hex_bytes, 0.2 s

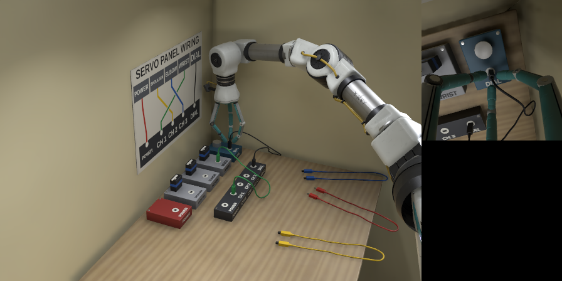R 73 759 1499, 9 100 4, 93 -9 36, 18, tips 0 -15 199, 13 8 200, -14 8 200. Base. Camera 1587, 0 46 89, 100 -1 0

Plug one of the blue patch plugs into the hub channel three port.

7F084364D800800800E55800800800800800800800800800800800800
